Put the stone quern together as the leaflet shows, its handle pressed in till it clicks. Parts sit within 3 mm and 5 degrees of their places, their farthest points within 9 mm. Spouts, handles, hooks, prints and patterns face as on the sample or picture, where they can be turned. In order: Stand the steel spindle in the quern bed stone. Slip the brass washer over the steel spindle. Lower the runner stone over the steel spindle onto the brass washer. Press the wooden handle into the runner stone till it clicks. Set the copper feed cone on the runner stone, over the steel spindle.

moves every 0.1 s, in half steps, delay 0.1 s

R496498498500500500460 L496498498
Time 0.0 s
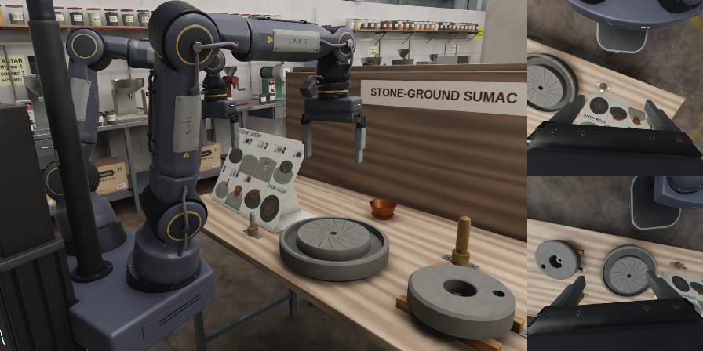C517 R531551449500600500420500560110e465488408 L463556516500600500420500560110e385488508

R492504507500500500460 L490498506
R483514521500500500460 L479494516
R468528542 L462490532
R454542560500500500460 L447486547
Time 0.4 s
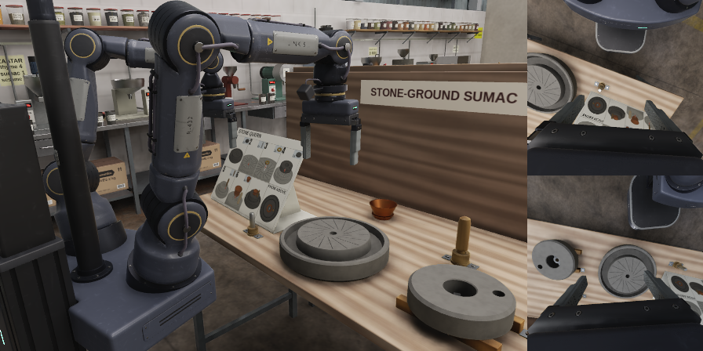C517 R528555453500600500420500560089e465488408 L459555519500600500420500560110e382487509

R446552576501500498460 L434484561
R444556581501500498468 L427482566
R442556581 L428484564
R442558581 L432488560
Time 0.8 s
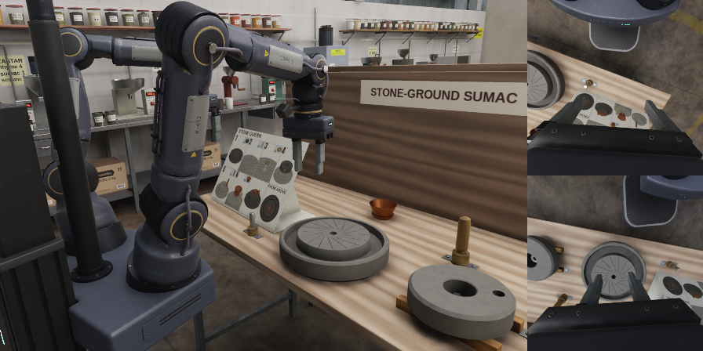C517 R517566470500600500420500561042e469489411 L445552533500600500420500560110e370486511

R443558579 L447496547
R443558579 L464506531
R444558581 L480510517
R444556581
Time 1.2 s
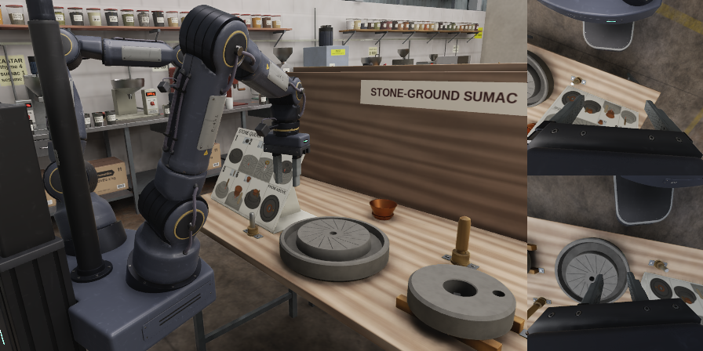C517 R506579487500600500420501561042e478490420 L437553540500600500420500560110e365487512

R442558581
R443558579
R446556578
R444556581
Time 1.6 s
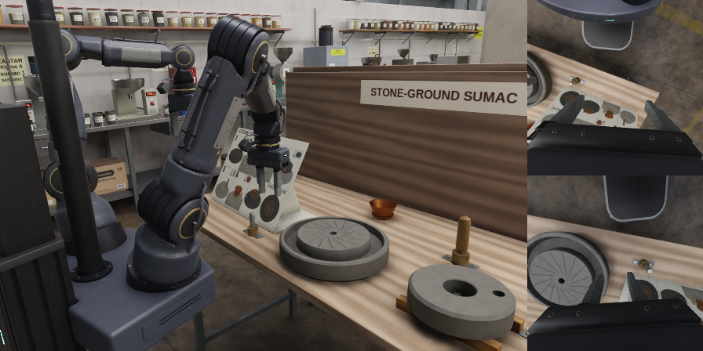C517 R494591504500600500420500561042e486493436 L437553540500600500420500560110e365486512

R446556578
R451558572
R462550555
R473542536
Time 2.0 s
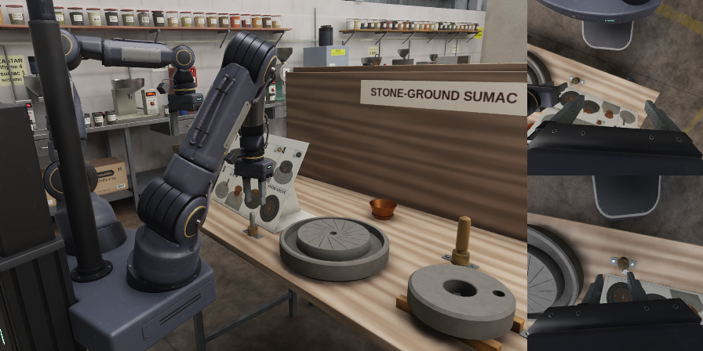C517 R484603519500600500420500561042e489499455 L437553540500600500420500560110e365486512

R487526516
R495510506
hold
hold
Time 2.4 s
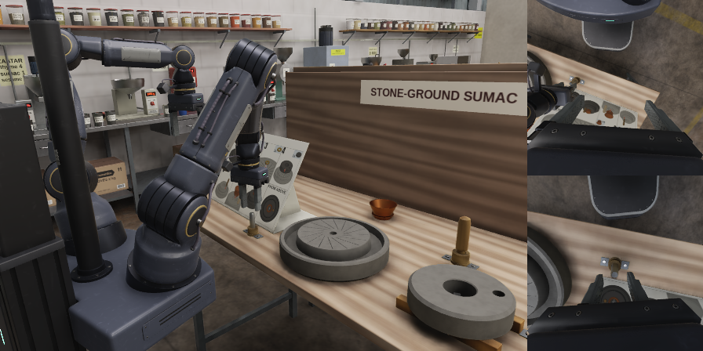C517 R483607521500600500420500560042e489501459 L437553540500600500420500560110e365486512

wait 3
R499498497 L497498496
hold
R499498497
hold
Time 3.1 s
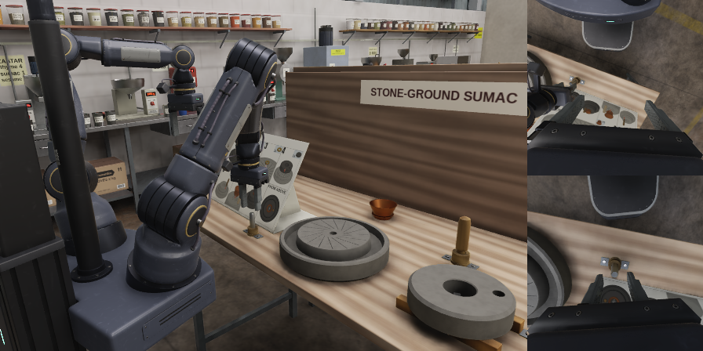C517 R483606521500600500420500561042e489501458 L437553540500600500420500560110e364486512

hold
R499510497
R499522497
R500532500
R501534498
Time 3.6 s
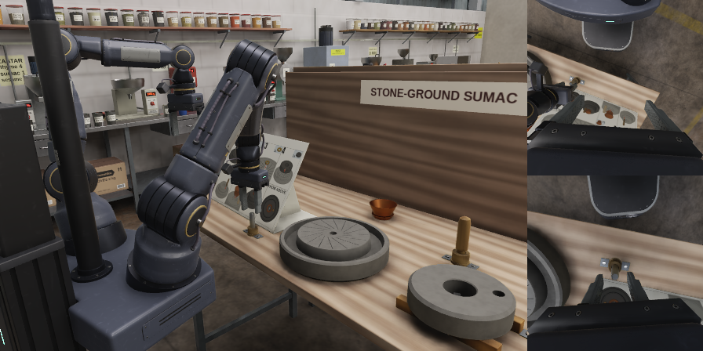C517 R483610521500600500420500561042e490502460 L437553540500600500420500560110e364486512

R501532498
R499524497
R498514499
hold
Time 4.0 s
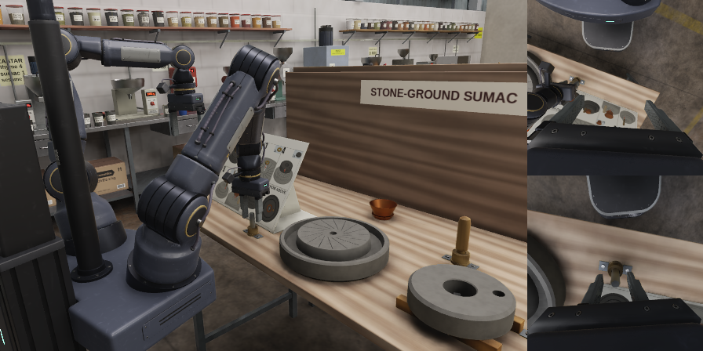C517 R483616521500600500420500561042e491504463 L437553540500600500420500560110e364486512

hold
hold
R498498499500500500460
R498498499500500500460
R498500499500500500460
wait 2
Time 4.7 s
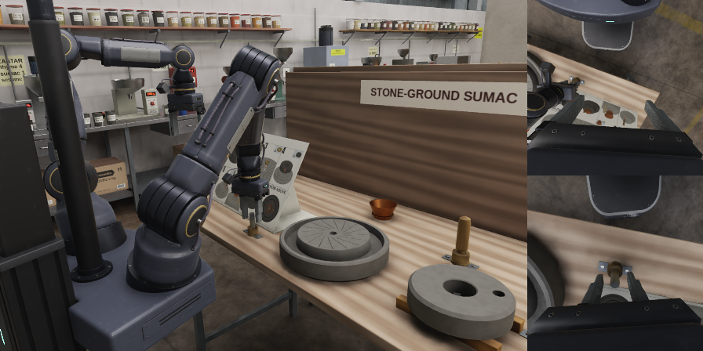C517 R483616521500600500420500560031e491504464 L437553540500600500420500560110e364486512

R501498498500500500469
hold
hold
R498490499
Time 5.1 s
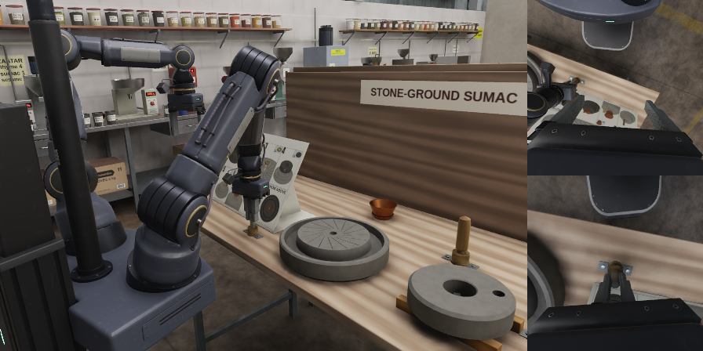C517 R483616521500600500420500561014e491504464 L437553540500600500420500560110e364486512

R498474499
R502456496
R508442493
R526442479
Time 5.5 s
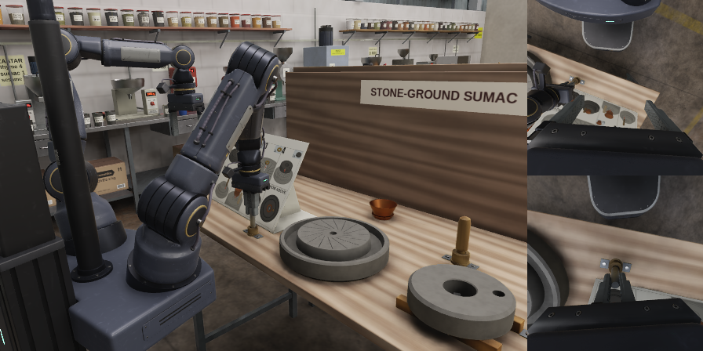C517 R484608520500600500420500561014e490501459 L437553540500600500420500560110e364486512

R553448461
R574460445e516488432
R583470441
R587476438
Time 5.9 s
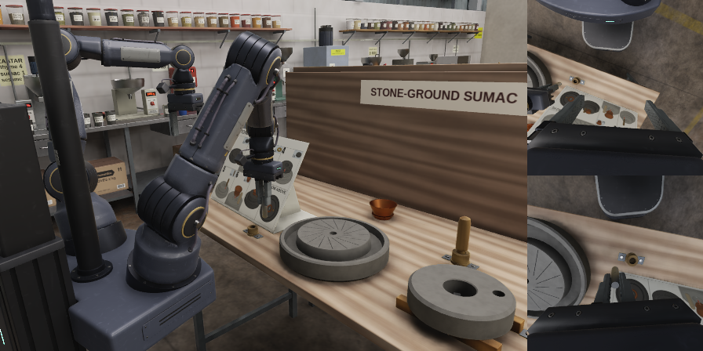C517 R498600511500600500420500560014e492498445 L437553540500600500420500560110e364486512

R584478439 L498498499
R587478438
R587478438
R586480440
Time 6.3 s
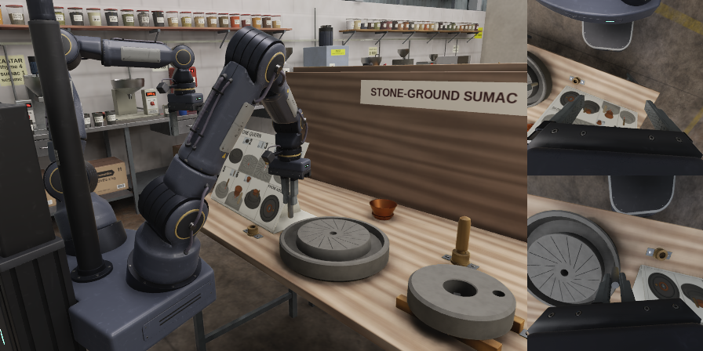C517 R516595498500600500420500560014e492497435 L437553540500600500420500560110e364486512

R587480438
R582488443
R577500444
R560516456
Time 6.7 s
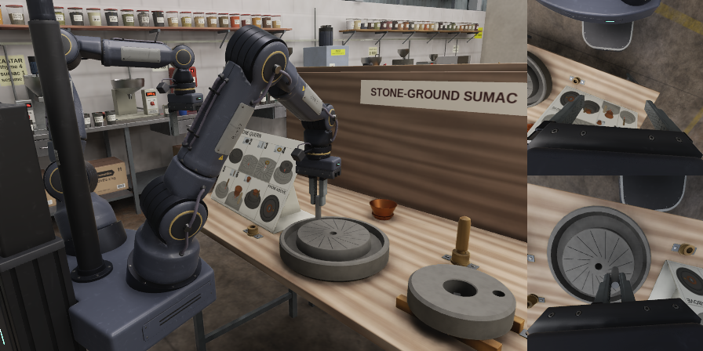C517 R533593486500600500420500560014e494497430 L437553540500600500420500560110e364486512

R535526475
R512522490
R502512496
hold
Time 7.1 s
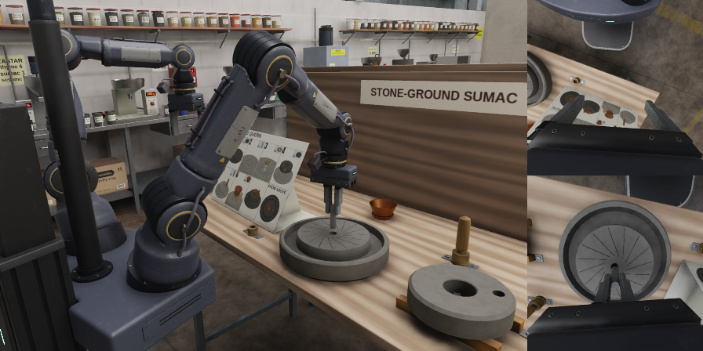C517 R538598483500600500420500560014e496499430 L437553540500600500420500560110e364486512

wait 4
R496496500
hold
hold
hold
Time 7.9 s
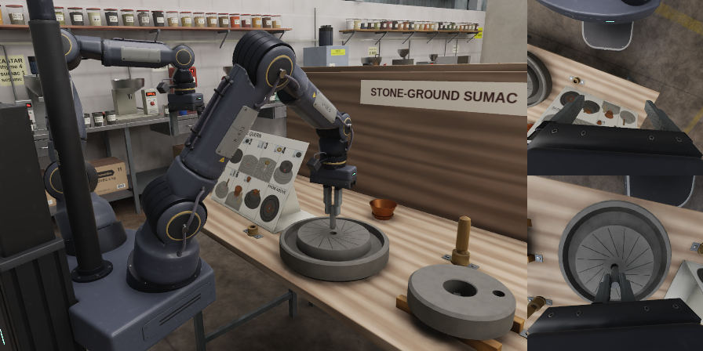C517 R538598483500600500420500560014e496499430 L437553540500600500420500560110e364486512

R500508500
R500516500
R501520498
R501516498
R498518499
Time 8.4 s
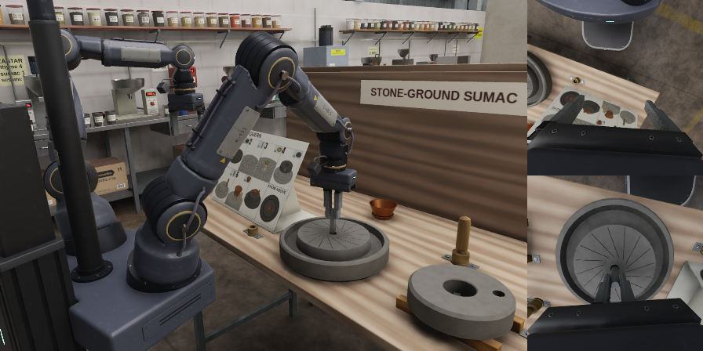C517 R538601483500600500420500560014e498500431 L437553540500600500420500560110e364486512

R498522499
R498524499
R498524499
R498524499
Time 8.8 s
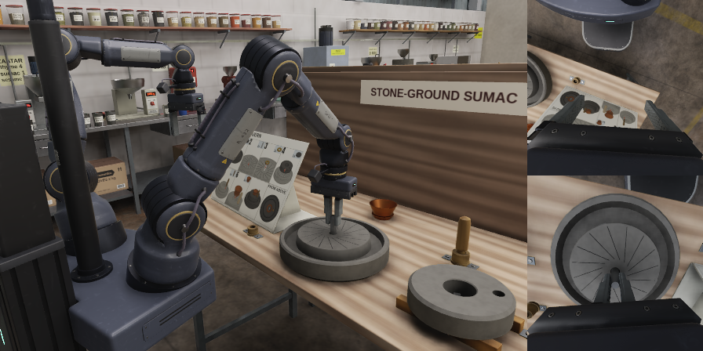C517 R538606483500600500420500561014e500502433 L437553540500600500420500560110e364486512

R498522499
R498512499
hold
hold
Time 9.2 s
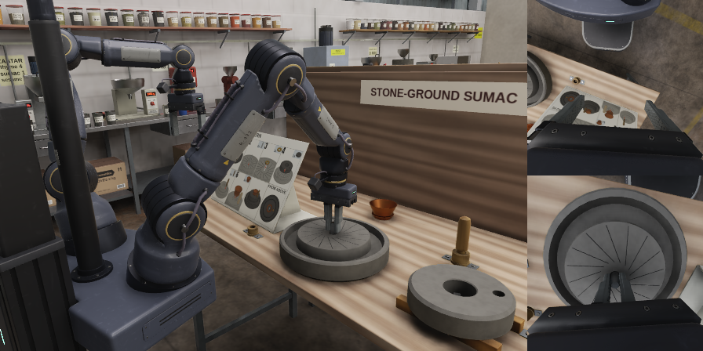C517 R538610483500600500420500561014e501503433 L437553540500600500420500560110e364486512

R498500499500500500521
hold
hold
hold
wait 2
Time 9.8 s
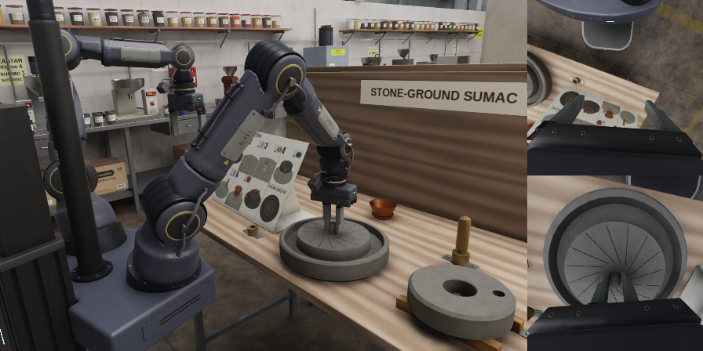C517 R538610483500600500420500561035e501503434 L437553540500600500420500560110e364487512

hold
hold
R498490499
R498474499
R498458499
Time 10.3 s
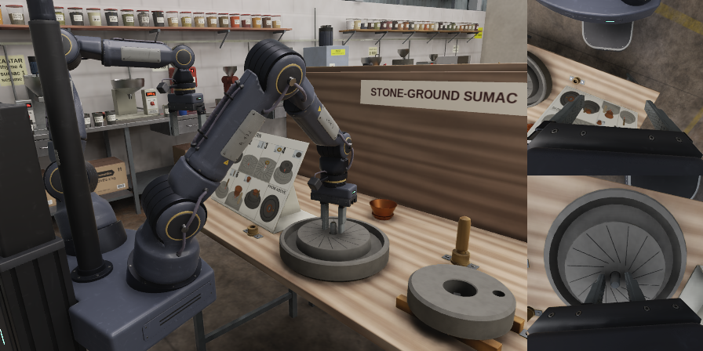C517 R538608483500600500420500561035e500502433 L437553540500600500420500560110e364486512

R498446499
R506438501
R521430504
R528442507
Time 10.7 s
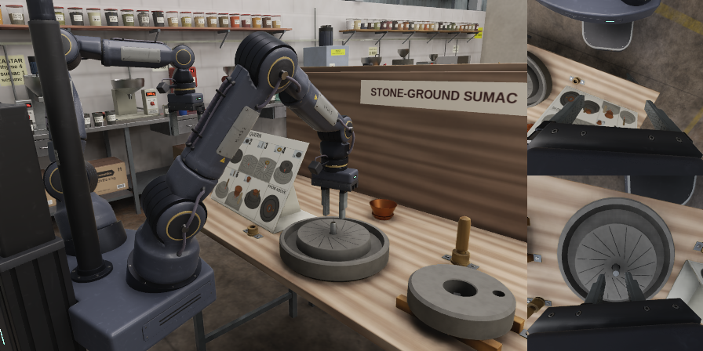C517 R540596483500600500420500561035e496499430 L437553540500600500420500560110e364486512

R526474506
R519496503
hold
hold
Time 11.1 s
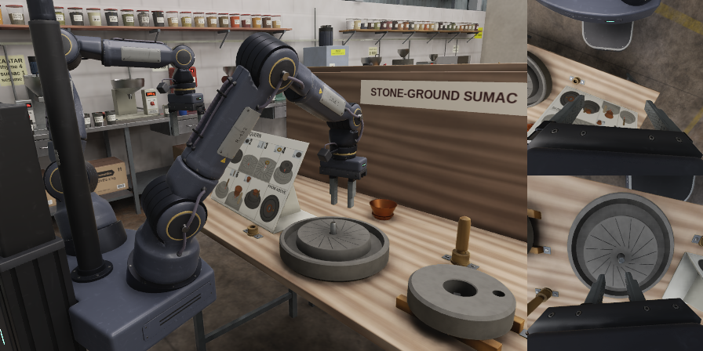C517 R545593484500600500420500560035e497500431 L437553540500600500420500560110e364486512

hold
R497496501 L498496499
R497486501e506490496 L498486499e501486498
R498470499e506474496 L498472499e501470498
R499458497e503460499 L496458498e500458500
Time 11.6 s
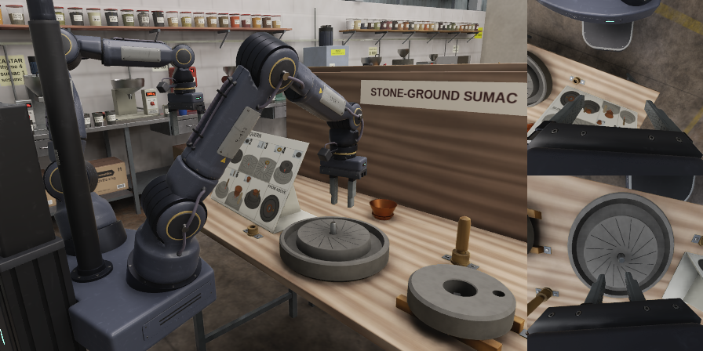C517 R544591484500600500420500561035e498497430 L437551540500600500420500560110e364484512

R498448499e499456502 L496448498e500456500
R497444501e498454499 L498442499e500456500
R498448499e500456500 L498450499e500456500
R498454499e500458500 L498456499e500458500
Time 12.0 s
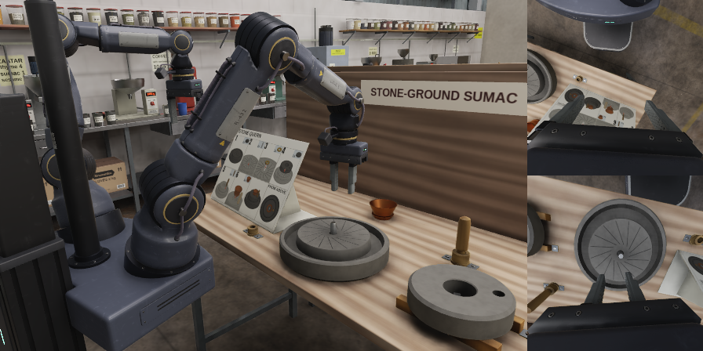C517 R544580484500600500420500560035e497488430 L437540540500600500420500560110e364475511

R498454499e500456500 L498456499e500456500
R498456499e502458501 L498456499e500456500
R498456499e502458501 L496458498e500456500
R498456499e501458503 L498458499e500456500
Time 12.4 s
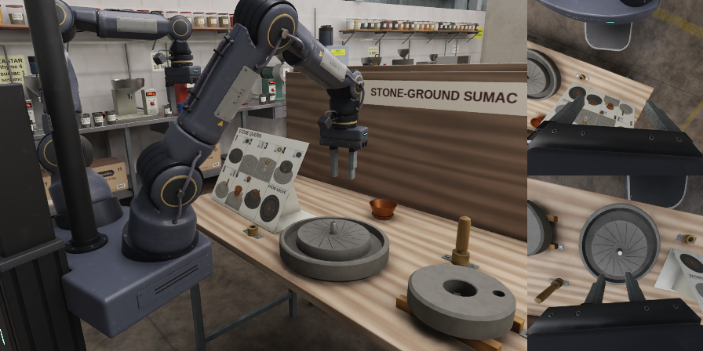C517 R545571484500600500420500561035e497479430 L437531540500600500420500560110e364465511

R498458499e501458503 L498458499e500458500
R498458499e502458501 L498458499e500458500
R498462499e504460502 L496462498e500456500
R496474498e505468503 L496476498e502464501
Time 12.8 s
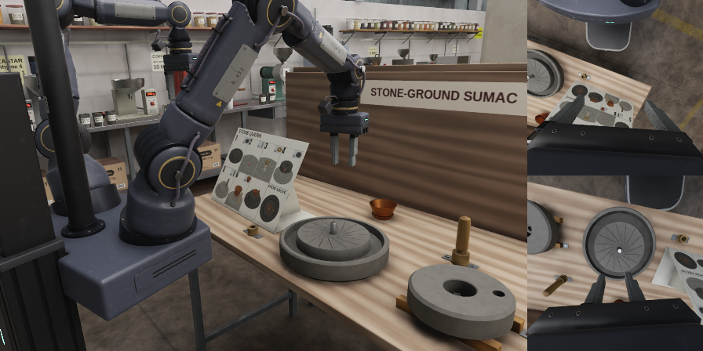C517 R545562484500600500420500560035e497470430 L437522540500600500420500560110e364456512

L497490501
hold
R498498499
hold
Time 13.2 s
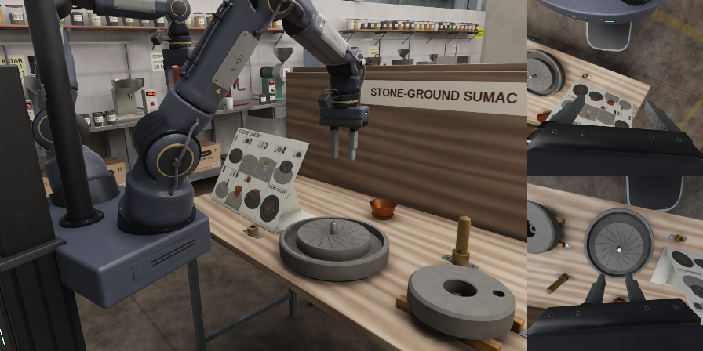C517 R545561484500600500420500561035e498468430 L437521540500600500420500560110e364454512

hold
B501500499
B509499494
B521497487
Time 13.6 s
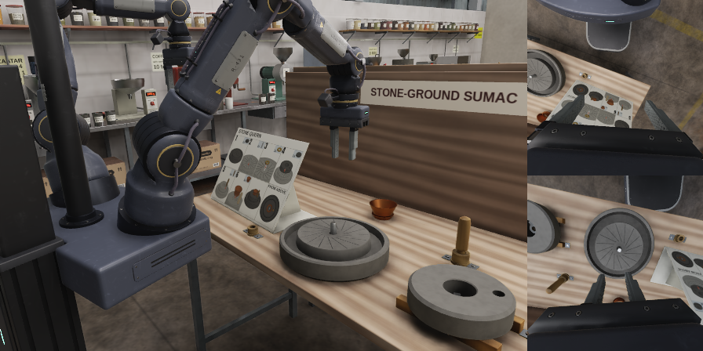C517 R545560484500600500420500561035e499468431 L437520540500600500420500560110e366454513

B535495478
B547492471
B556491465
B560490462
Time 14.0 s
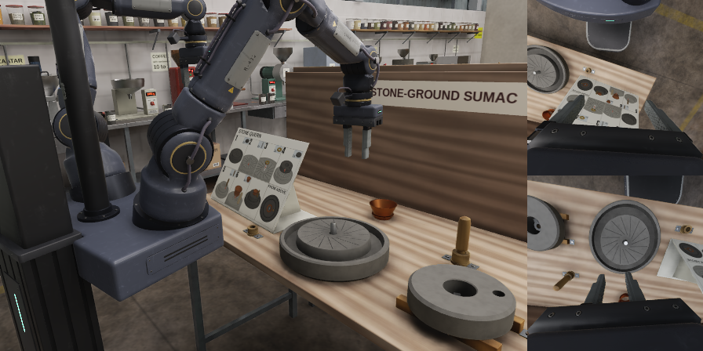C517 R558560485500600500425500566035e510468435 L455520548500600500425500566110e384454528

B563489460
B565489459
B561490461
B553491466
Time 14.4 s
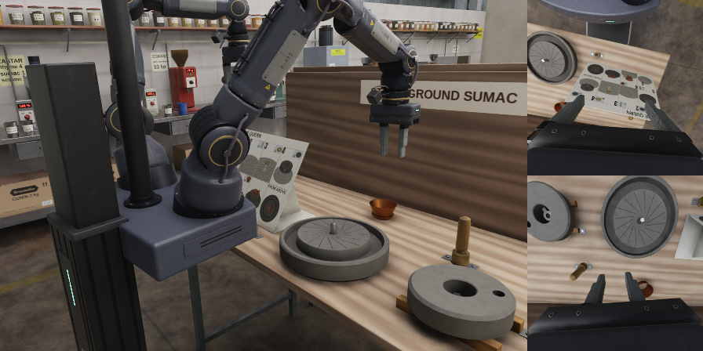C517 R582561484500600500433500574035e528468440 L487521559500600500433500574110e413454546

B545492471
L495498497 B532495480
B520497487
hold
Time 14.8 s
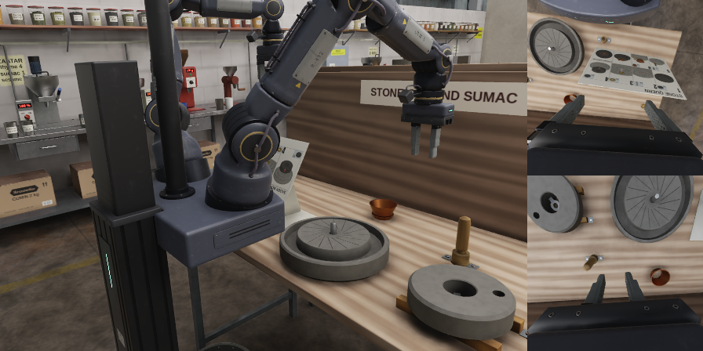C517 R597561481500600500439500579035e537468442 L507520564500600500438500579110e430454555

hold
hold
hold
hold
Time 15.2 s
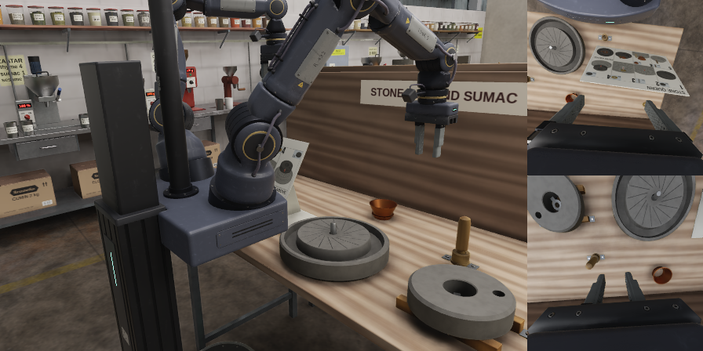C517 R597560481500600500439500579035e538468442 L507520563500600500439500579110e430454555

hold
hold
hold
L497512514500500500460
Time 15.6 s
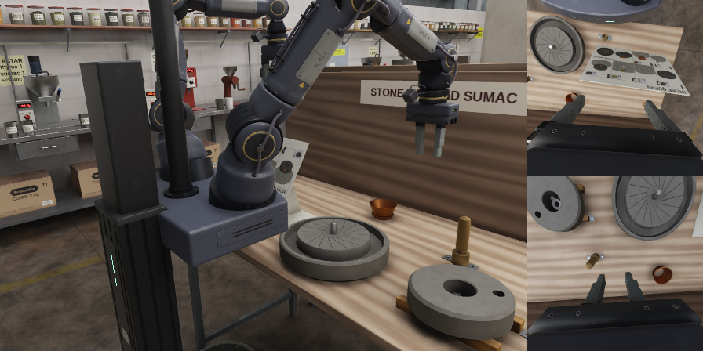C517 R597560481500600500439500579035e538468442 L508520564500600500439500579110e430454555

L500528529500500500460
L502548549500500500460
L504560564500500500460
L505572576500500500472
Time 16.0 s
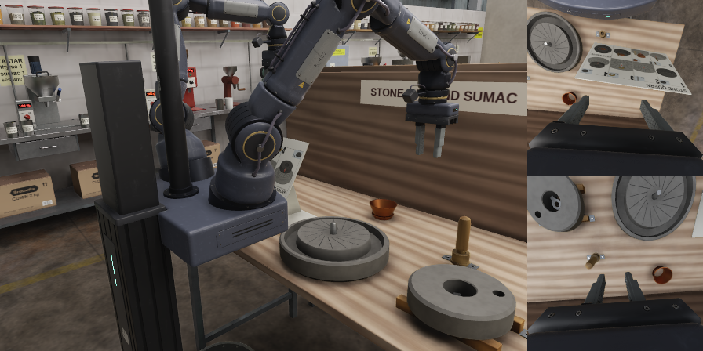C517 R597560481500600500439500579035e538468442 L509528571500600500439500579078e434455557

L504574580
L505574578
L504576580
L505574578
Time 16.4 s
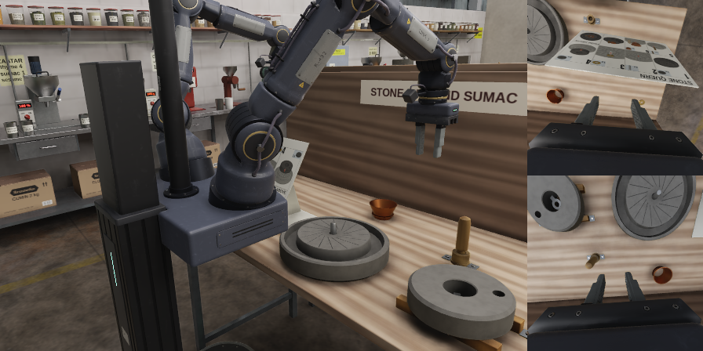C517 R597560481500600500439500579035e538468442 L510543587499600499439500579058e443458562

L504576580
L505576578
L506576581
L507574579
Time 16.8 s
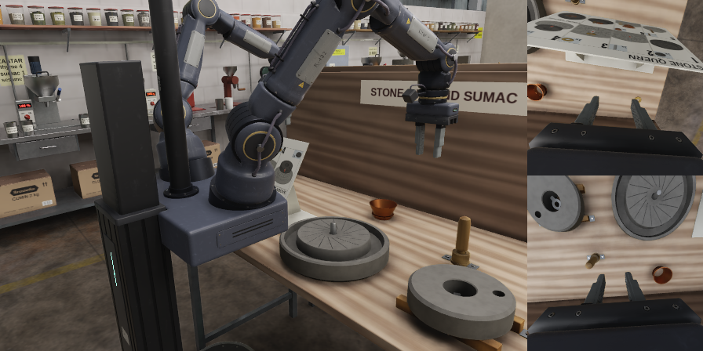C517 R597560481500600500439500579035e538468442 L512559604499600499439500579058e453465571

L506576581
L504576580
L504576580
L505574576
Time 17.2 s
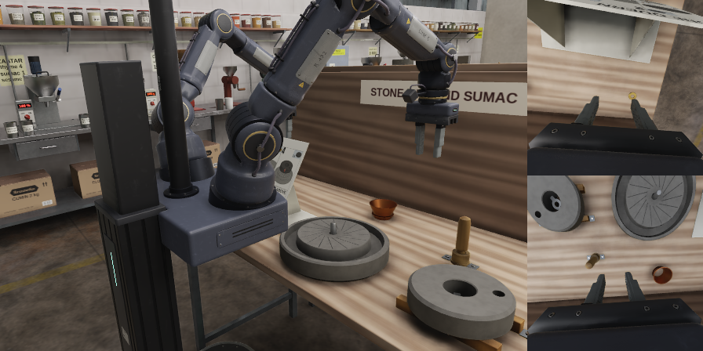C517 R597560481500600500439500579035e538468442 L513575621499600499439500579058e463476581

L505578578
L506582575
L505586568
L505590556
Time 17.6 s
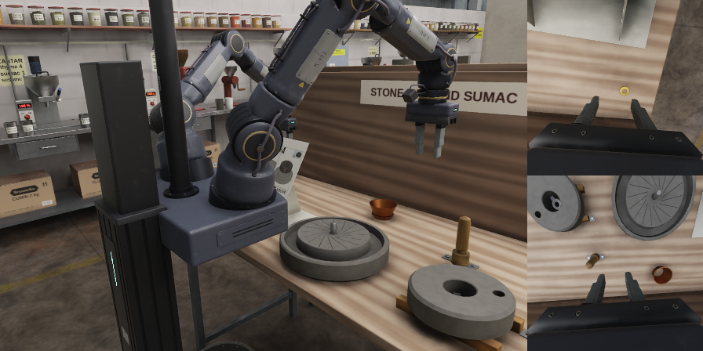C517 R597560481500600500439500579035e538468442 L515592637499600499439500579058e469493592

L503596545
L502600533
L500592522
L500574512
